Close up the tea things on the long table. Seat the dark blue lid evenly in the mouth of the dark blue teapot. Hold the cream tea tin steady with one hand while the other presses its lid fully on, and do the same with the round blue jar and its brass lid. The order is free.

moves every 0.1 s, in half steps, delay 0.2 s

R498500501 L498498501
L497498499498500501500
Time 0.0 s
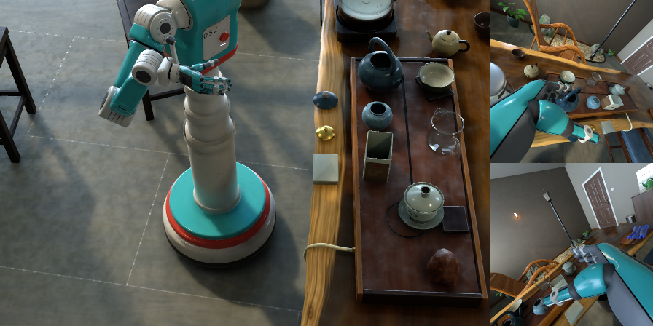C551 R481791546592510537538492408064t510492581i514569582m503570583r492570580l481569568e415834562 L551798644491530405406465497063t510508581i514431582m503430583r492430580l481431568e521828696

L495498494492502506500
R496498502 L493498484481504517500
L489496472469508529500
L485490463456512544500
L482486456446514560500
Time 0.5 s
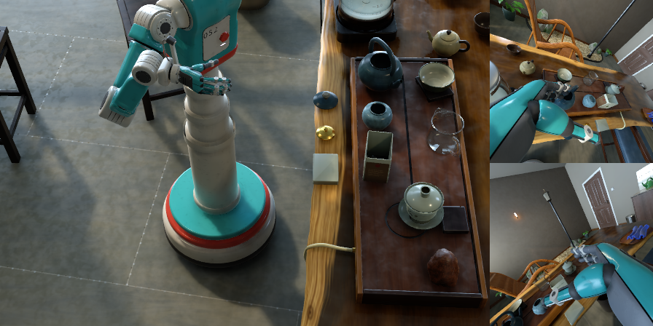C551 R481791546592511537538492408064t510492581i514569582m503570583r492570580l481569568e415834562 L550797640486516402412454505063t510508581i514431582m503430583r492430580l481431568e521829695

L478482453437516579500e494512496
L479478455431520600500
L486476460429526618500
L497476464428530636500
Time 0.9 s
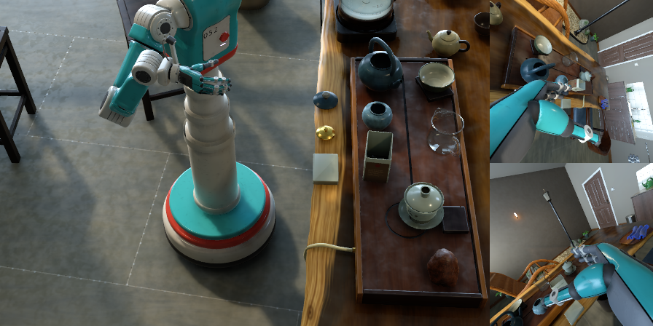C551 R481791546592511537538492408064t510492581i514569582m503570583r492570580l481569568e415834562 L546792630481462410451424543063t510508581i514431582m503430583r492430580l481431568e520832694

L508482470429536653500
L521494475430542670500
L536512477433550680500
L543536474435554686500e493530475
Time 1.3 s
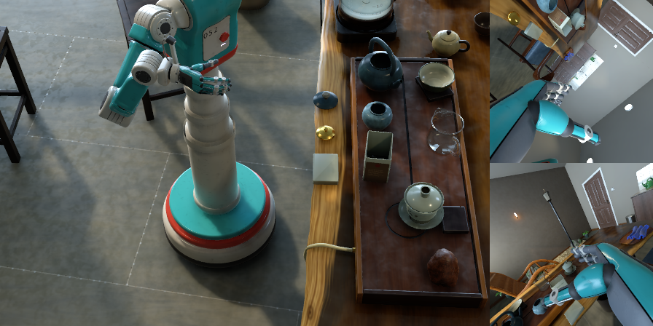C551 R481791546592511537538492408064t510492581i514569582m503570583r492570580l481569568e415834562 L548788624523425438534447578063t510508581i514431582m503430583r492430580l481431568e519837691

L544558467437556689500e492532473
L536578457439556688500
L521598451443552684500
L504610446447546678500e489524476
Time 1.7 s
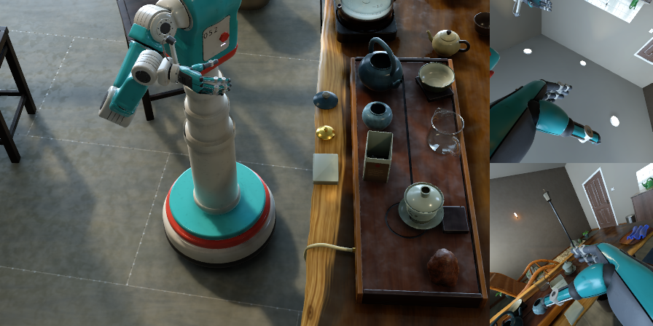C551 R481791546592511537538492408064t510492581i514569582m503570583r492570580l481569568e415834562 L559798618579477443557564552063t510508581i514431582m503430583r492430580l481431568e517844685

L484614446454536668500e490520478
L468610449463526655500e492516482
L452602454474520640500e494514481
L445590461481512623500e494514483
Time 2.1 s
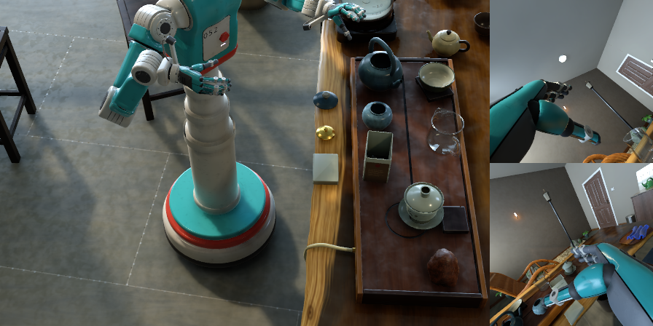C551 R481791546592511537538492408064t510492581i514569582m503570583r492570580l481569568e415834562 L558823605542537417454587516063t510508581i514431582m503430583r492430580l481431568e514848681

L445576470490506603500e495512485
L449562479496504583500e497508488
L457544487499502560500e498506492
L471526494500500538500e501504493
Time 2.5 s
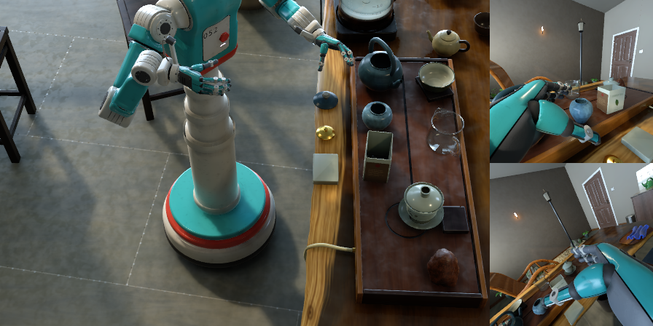C551 R481791545592510537538492408064t510492581i514569582m503570583r492570580l481569568e415834562 L544843596495544410403517514063t510508581i514431582m503430583r492430580l481431568e513851678

L486512498501500517500e502502495
hold
hold
hold
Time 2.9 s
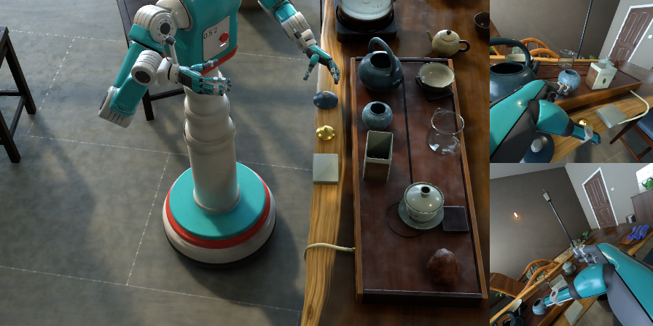C551 R481791545592510537538492408064t510492581i514569582m503570583r492570580l481569568e415834562 L540847595487543411401500514063t510508581i514431582m503430583r492430580l481431568e512851677

hold
hold
L500496504
hold
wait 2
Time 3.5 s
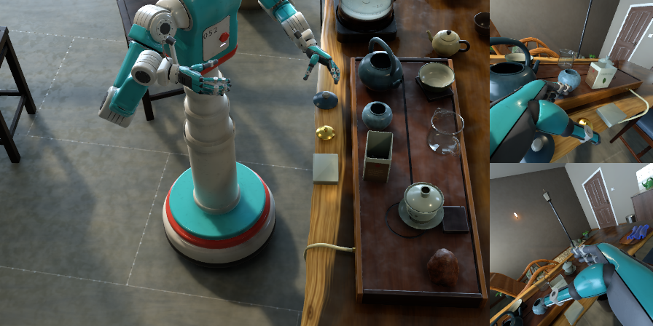C551 R481791545592510537538492408064t510492581i514569582m503570583r492570580l481569568e415834562 L540847595487543411401500514063t510508581i514431582m503430583r492430580l481431568e512851677

Lm500501500
Li499500500m500510500r500505501l500501501
Li497500500m500531490r500525498l501513504
Li497500500m501536477r501541480l504534499
Li497500500m502528469r502536467l505541481
Lm501512476r501519469l503528469
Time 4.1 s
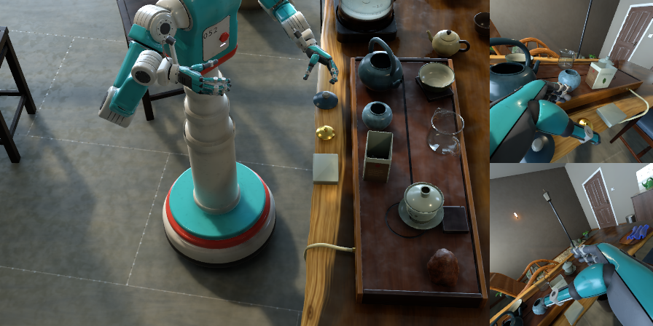C551 R481791545592510537538492408064t510492581i514569582m503570583r492570580l481569568e415834562 L540847595487543411401500514053t510508581i512431582m503459574r492455577l483446572e512851677

Ll501510475
Ll500500487
Ll500500498
L505506502t500486501i500512501r500499497l500500498
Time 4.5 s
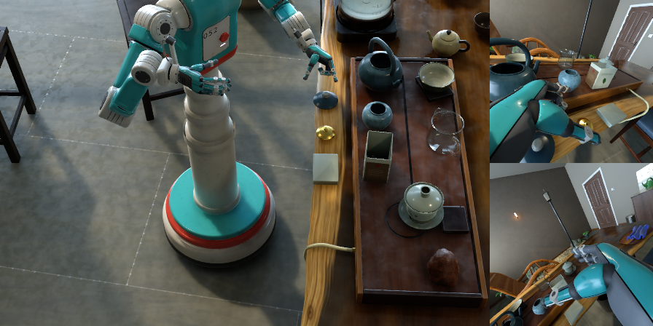C551 R481791545592510537538492408064t510492581i514569582m503570583r492570580l481569568e415834562 L540847595487543411401500514047t510508581i510431582m504471550r493474547l486474542e512851677

L515514504498498501500
L526528508498496501500t500487500i500512500
L536544512500494500500t500496500i500504500m500500499l501500499
L536554521500492500500t501480497i502521497m501500498r500500498l501500498
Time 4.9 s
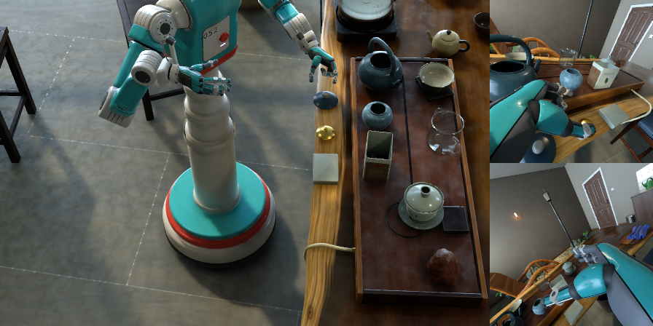C551 R481791545592510537538492408064t510492581i514569582m503570583r492570580l481569568e415834562 L543850595488542410401500513028t510495582i510443583m504471550r493473544l485474540e512851678

L526554532500490500500t500499500i500502500m501500500r501500500l501500500
L509550544500488500500t501484497i501517496m500500499r500500499l500500499
L493542556500488500500t500508501i499491501m500500501r500500501l500500501
L483536558500488500500
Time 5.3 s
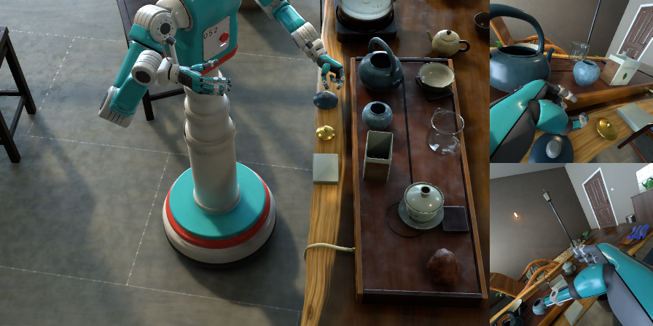C551 R481791545592510537538492408064t510492581i514569582m503570583r492570580l481569568e415834562 L548862603495542409400500505009t510483581i511457581m504471548r494473543l486474539e507851681

L481532555500490500500t499510501
L485526544500492500500i500496500
L488518532
L493510519500496500500
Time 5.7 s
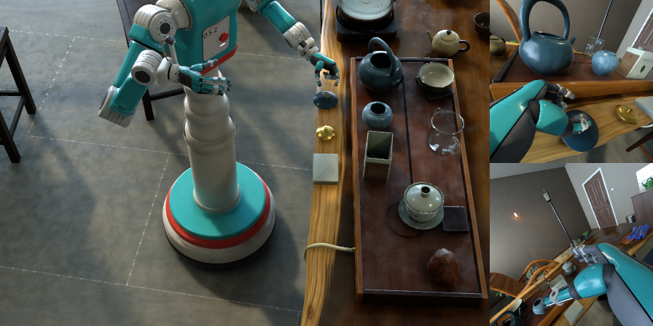C551 R481791546592510537538492408064t510492581i514569582m503570583r492570580l481569568e415834562 L545868613501542409400500499023t510491582i510447583m504471549r493473544l486474540e496849687

L497504508
hold
hold
hold
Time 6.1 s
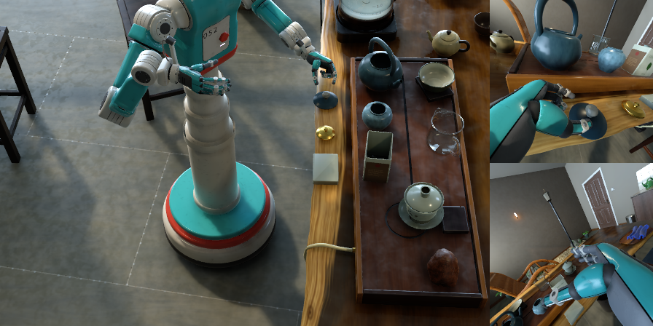C551 R481791545592510537538492408064t510492581i514569582m503570583r492570580l481569568e415834562 L544870615503542409400500497023t510492582i510446583m504471549r493473544l486474540e493848688

L500502496
L500508487
L499514478
L499518474
L500518476
L500514480
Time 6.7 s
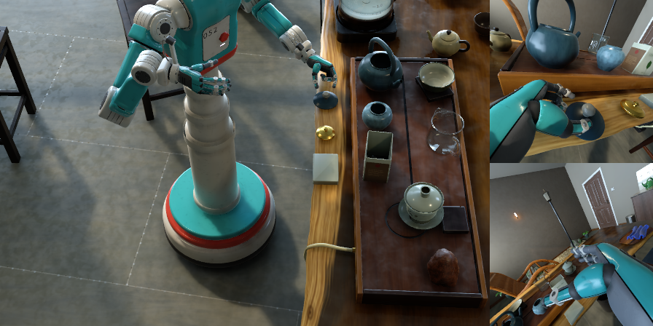C551 R481791545592510537538492408064t510492581i514569582m503570583r492570580l481569568e415834562 L545872611503542409400500497023t510492582i510446583m504471549r493473544l486474540e493851683

L500508487
L499504494
L500502500
hold
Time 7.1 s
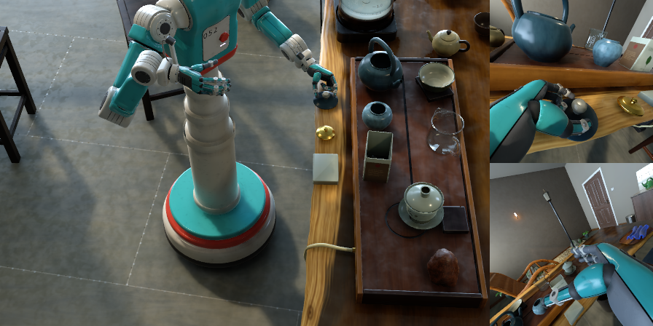C551 R481791545592510537538492408064t510492581i514569582m503570583r492570580l481569568e415834562 L545875607503542409400500497023t510492582i510446583m504471549r493473544l486474540e493853680

hold
Lt500494500i500505500
hold
Li500505500
Lt500494500i500506500
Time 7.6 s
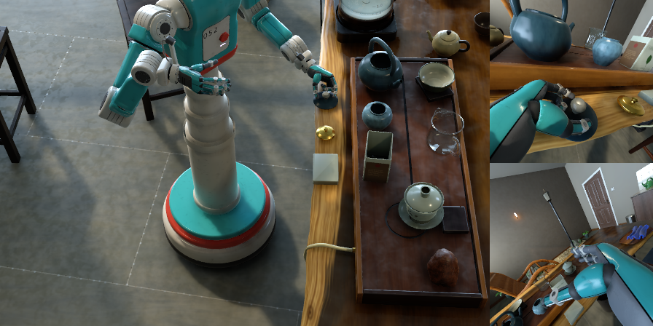C551 R481791545592510537538492408064t510492581i514569582m503570583r492570580l481569568e415834562 L545875607503542409400500497020t510490582i510449583m504471549r493473544l486474540e493853680

Lt500495500i500506500
Lt500495500i500506500
Lt500497499i500503499
Lt501492498i501508498m500500499r500500499l500500499
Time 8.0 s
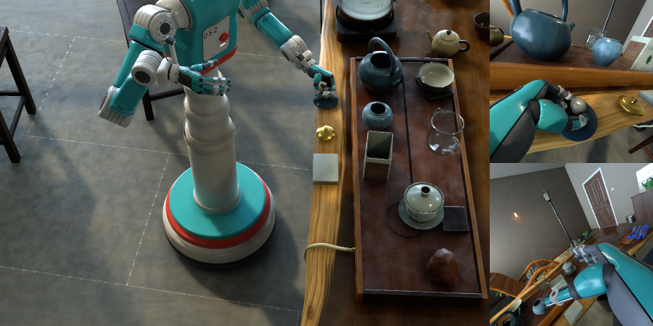C551 R481791545592510537538492408064t510492581i514569582m503570583r492570580l481569568e415834562 L545875607503542409400500497011t510484583i510454583m504471549r493473544l486474540e493853680

Lt501490497i501510497m500500498r500500498l500500498
Lt501490497l501500498
Li502510497m500500498r500500498
Lt501492498i502508498m500500498r500500498l501500498
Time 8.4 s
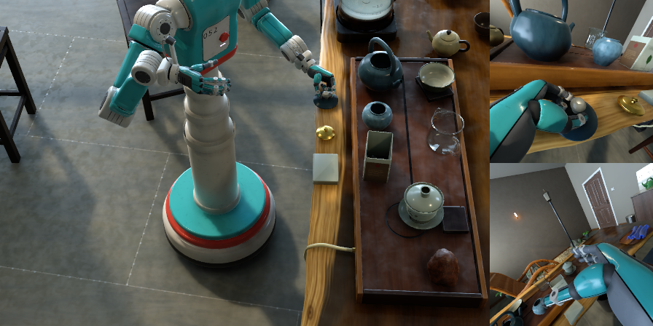C551 R481791545592510537538492408064t510492581i514569582m503570583r492570580l481569568e415834562 L545875607503542409400500497009t510483582i510456583m504471548r493473542l486474538e493853680

Li501508498m500500498
Lm500500498r500500498
Lm500500498e519494509
Le532490516
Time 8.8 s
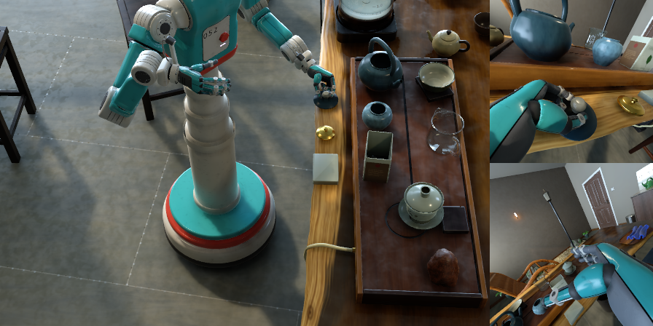C551 R481791545592510537538492408064t510492581i514569582m503570583r492570580l481569568e415834562 L545875607503542409400500497009t510483582i510456583m504471546r493474540l487474536e493853680

Le533488516
Le533488514
Le537486514
Le542484514
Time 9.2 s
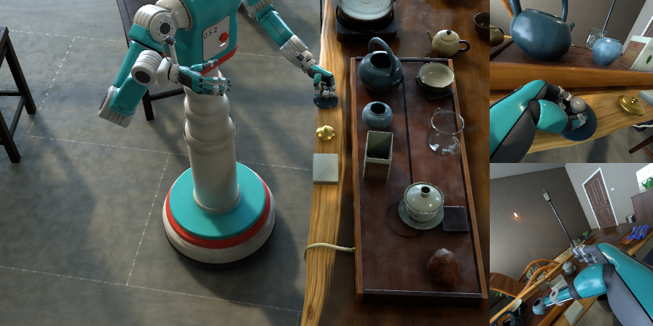C551 R481791545592510537538492408064t510492581i514569582m503570583r492570580l481569568e415834562 L545875607502542409400500497009t510483582i510456583m504471544r494474540l487474536e499851683

Le535486510
L499494503498498501500
L498486501498492501500
L498480501500484500500
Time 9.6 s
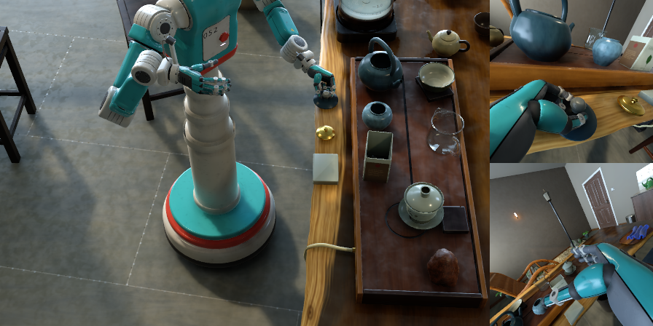C551 R481791545592510537538492408064t510492581i514569582m503570583r492570580l481569568e415834562 L545875607503542409400500497009t510483582i510456583m504471544r494474540l487474536e506848686

L498476501500478500500
L498470501500470500500r500499499l500499500
L500466500500466500500t501490497i502510497m500500499e479520472
L505464498500464500500t501488497i502512497l500499499e482524464
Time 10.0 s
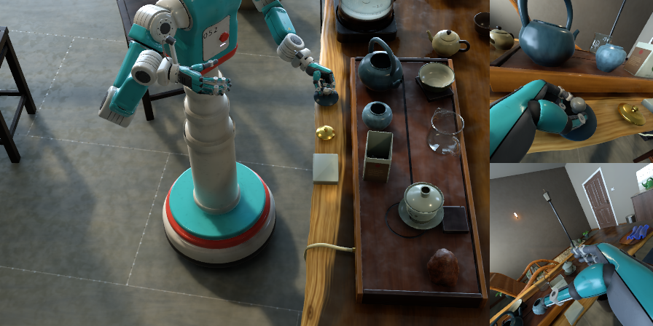C551 R481791546592510537538492408064t510492581i514569582m503570583r492570580l481569568e415834562 L545870607514542410401500484009t510483582i510456583m504471544r494474539l487474536e502850684

L511464495500464500500t501486496i502513496m500500498r500499499e481528454
L515464495500464500500t501485495i502515495l500500499e484528446
L515464495500464500500t502483494i503516494r500499499l500500499e488524440
L517464494500462500500r500499499e497522435
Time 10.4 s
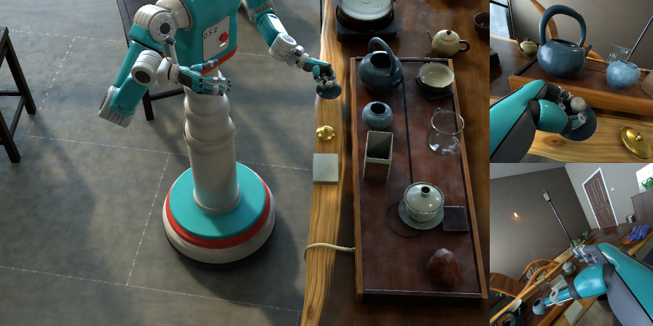C551 R481791545592510537538492408064t510492581i514569582m503570583r492570580l481569568e415834562 L547863606538542417409500459009t510482582i510457583m505471542r494472538l486473535e498856675

L517462494500462500500e510516434
L517462494499464498500t502484495i501515494l500499499e521512435
L517464494499464498500e527506435
L519464494500464500500e533500432
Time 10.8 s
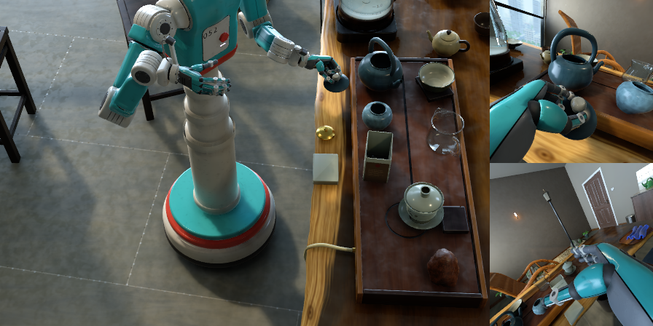C551 R481791545592510537538492408064t510492581i514569582m503570583r492570580l481569568e415834562 L551855605559542431424500435008t510482582i512457583m505471542r494471538l486473534e499859662

L519462494500462500500e530494431
L519464494500462500500e523492430
L518466496500464500500
L519470498500464500500
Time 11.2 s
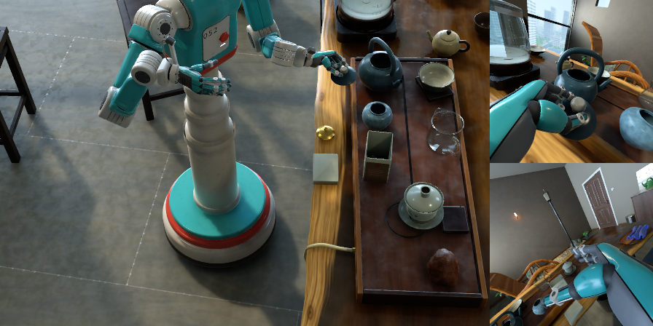C551 R481791545592510537538492408064t510492581i514569582m503570583r492570580l481569568e415834563 L556848603575542450444500417008t509482582i512457583m505471542r494471537l486472533e505859647

L520478500499464498500
L520488504499464498500t504484495m500499499
L519496509500464500500
L518502510500468500500e519482469
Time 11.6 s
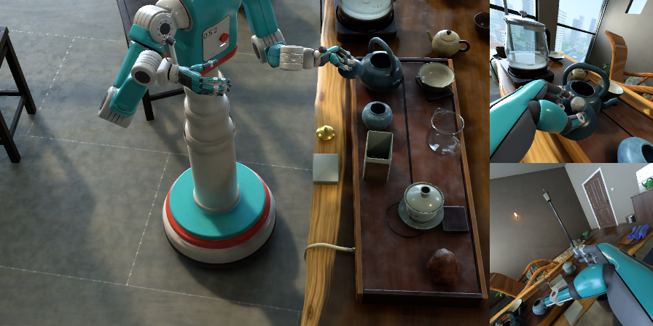C551 R481791545592510537538492408064t510492581i514569582m503570583r492570580l481569568e415834562 L561842603587541474472500404008t509482582i512457582m505471542r494471537l486472533e507855635

L513502509500474500500e523484478
L510502507500482500500
L507500506500488500500
hold
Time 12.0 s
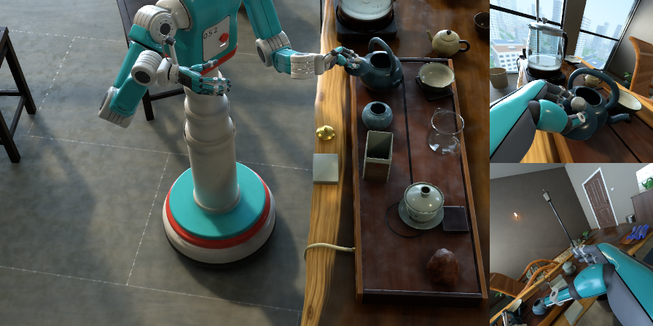C551 R481791545592510537538492408064t510492581i514569582m503570583r492570580l481569568e415834562 L564843605590542491490501401009t510482582i511457582m504470541r494471537l486472533e511852631

Lt503488497i500510497
L499500503
hold
Lt502488496i501509497
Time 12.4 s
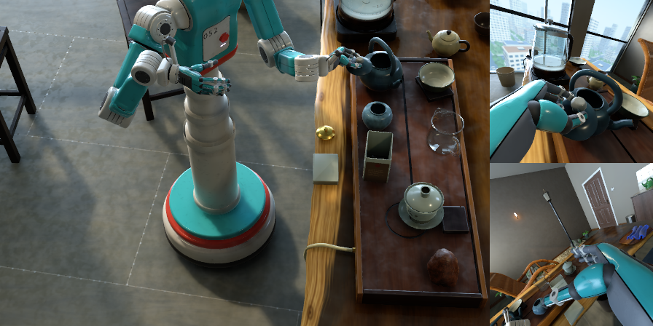C551 R481791545592510537538492408064t510492581i514569582m503570583r492570580l481569568e415834562 L564843605591542494494501400009t511482582i511457582m504470541r494471537l486472533e511852630

hold
L505500506498496501500
L513502509496492500500
L525502515494486501500t500488496
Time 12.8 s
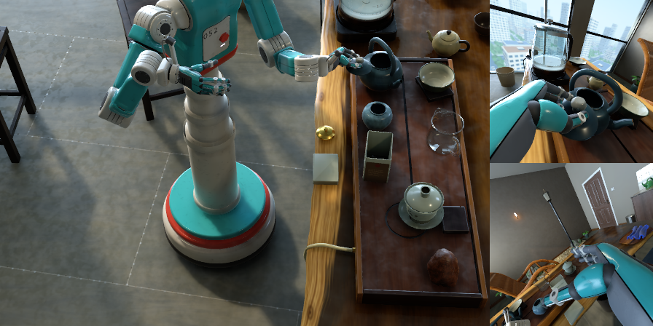C551 R481791545592510537538492408064t510492581i514569582m503570583r492570580l481569568e415834562 L565843605591542495494500400009t512482582i510457582m505470541r494471537l486472533e511852630

L533502520494480501500
L541502523496476500500
L544500524496474502500
L539500524498476501500
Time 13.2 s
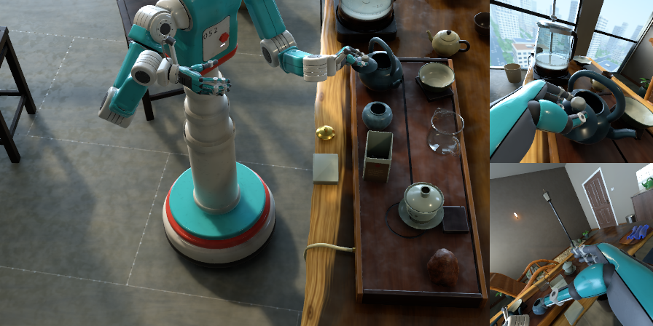C551 R481791545592510537538492408064t510492581i514569582m503570583r492570580l481569568e415834562 L570844608591542504506497400009t511482582i510457582m505470541r494471537l486472533e515849628

L533502520500482500500
L525504517500488500500
L517506512
L508510507500498500500
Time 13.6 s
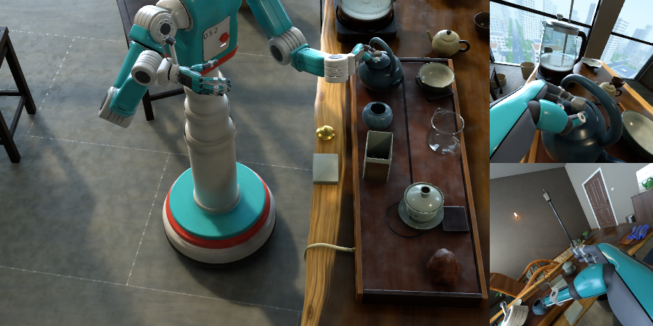C551 R481791545592510537538492408064t510492581i514569582m503570583r492570580l481569568e415834562 L579844612589542517521496402009t511482582i510457582m505470541r494471537l486472533e520845626

L502510505
L500508504
L498506505
Lt500490498i501507499
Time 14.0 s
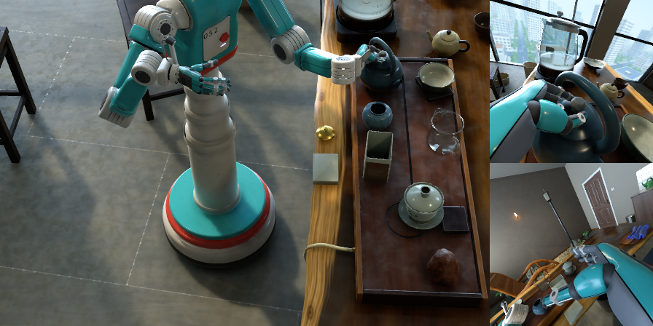C551 R481791545592510537538492408064t510492581i514569582m503570583r492570580l481569568e415834562 L580846613589542519523496403009t511483582i510457582m505470541r494471537l486472533e521845626

Lt500488497i501508498m500500501
Lt500486496i501509497
Lt501483495i501510497
Lt502482494i502512495
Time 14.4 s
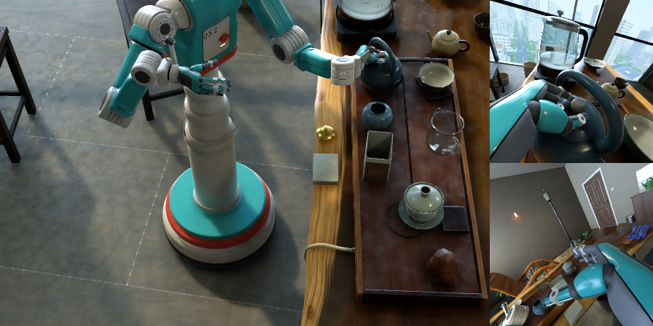C551 R480791545592510537538492408064t510492581i514569582m503570583r492570580l481569568e415834562 L580847613589542519523496403010t510484582i511458582m504470541r494471537l486472533e521845626

L499500503497500503500i502512496
L500500504497500508500t501485496i501510497
L502498504497500512500t500495499i500504499
L501496502497500512500t499502500i499500500
L499498503498500510500t500504500i500497500
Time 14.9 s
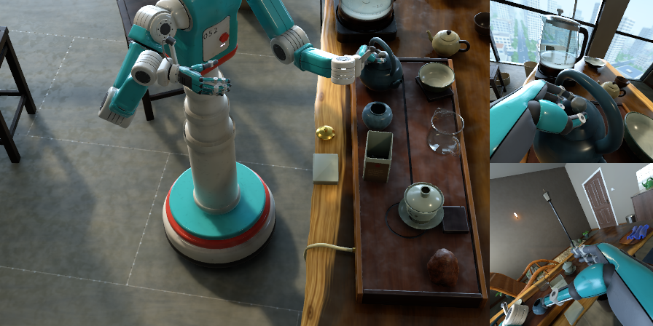C551 R481791545592510537538492408064t510492581i514569582m503570583r492570580l481569568e415834562 L580847614586547518523496403009t510483582i511458582m504470542r494471537l486472533e521844626

L500498504499500507500t500505500i499495500
L497496503t500506500i499491500m500501503r500500501l500500501
L494496501t500504500i499491501m500501505r500502503l500501504
L486494498500504500500t500501500i499496500m500501505r500501502l500501503
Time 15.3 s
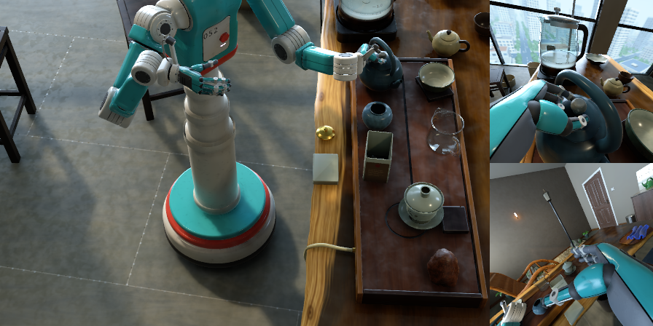C551 R481791545592510537538492408064t510492581i514569582m503570583r492570580l481569568e415834562 L580847613584551518523496403015t510488582i511455582m504470542r494471537l486472533e521844625

L477492493500510500500m500500504r500501504l500501504
L465490485500518500500r500501503
L454490481500524500500r500501503l501501502
L451490479500530500500
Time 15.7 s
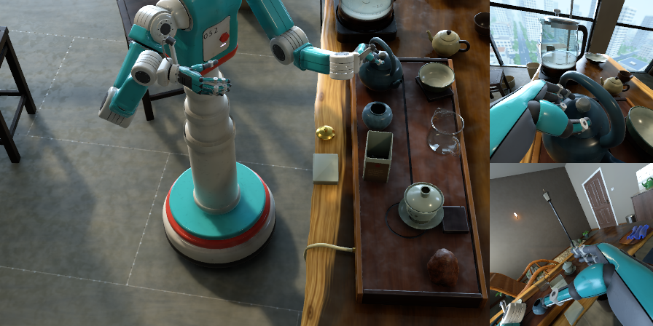C551 R481791545592510537538492408064t510492581i514569582m503570583r492570580l481569568e415834562 L575845611585552512516496401020t510490582i510449582m504471548r494473542l486474538e518846626

L450492477498534501500t500496500i500504500m500500501e478522519
L450496477500536500500t501494499i501504500e482520524
L454500477500538500500t500496500i500503500
L461502478501538502500t500495499i500504499
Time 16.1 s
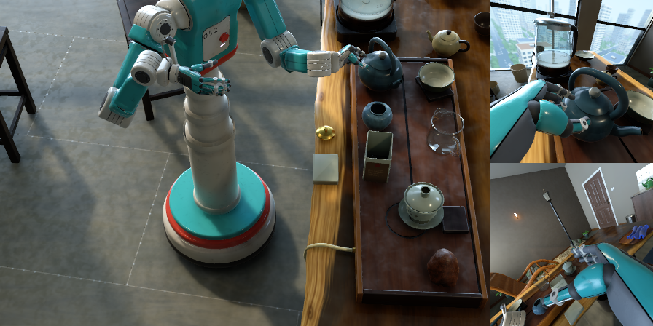C551 R480791545592510537538492408064t510492581i514569582m503570583r492570580l481569568e415834562 L566843606585552494495496400017t510488582i510451582m504471549r494474543l486474539e512851629

L465504476503536501500t500501500i500500501
L465506476503536501500t500501500
L466508478503536501500i500499501
L468508477503536503500
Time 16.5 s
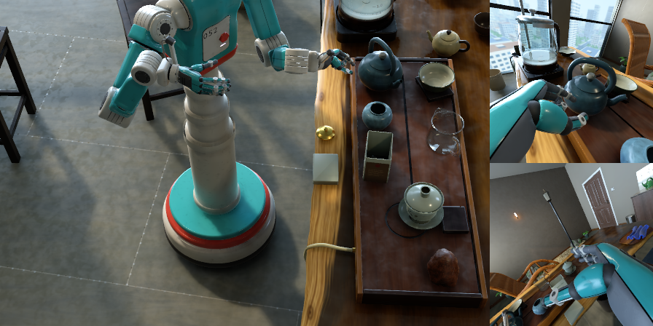C551 R481791545592510537538492408064t510492581i514569582m503570583r492570580l481569568e415834562 L557844599580552472468497405012t510484582i510453583m505471549r494474543l486474539e507855633

L468506477503536503500
L468506477501538502500
L468506477501538502500e498508519
L468506477503536501500e501506517
